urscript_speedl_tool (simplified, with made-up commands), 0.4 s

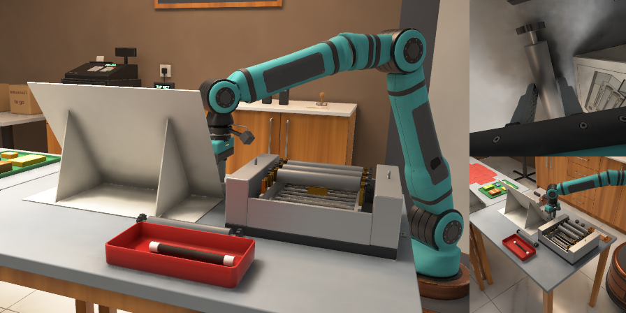R -36 297 1017, 0 100 0, -33 0 -94, 33. Camera 296, 1 21 98, 100 -3 0

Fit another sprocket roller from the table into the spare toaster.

speedl(in_tool([0.002, 0.001, -0.045, 0.00, 0.01, 0.00]), a=5)
rq_move(255)
